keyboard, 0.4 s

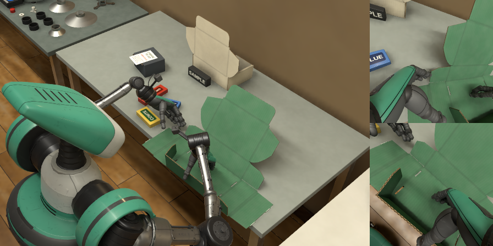R 44 1248 1088, -29 94 -18, 55 32 77, 96, tips 16 -9 123, 21 105 124, 4 106 125, -13 107 121, -28 103 103. L -34 1211 1302, 34 58 -74, -67 -41 -62, 96, tips 15 12 123, 21 -102 125, 4 -106 125, -12 -107 122, -28 -104 102. Base. Camera 2066, 1 68 73, 100 -1 0

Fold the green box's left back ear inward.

R> x1 L> d49 f2 w2 k1 j1
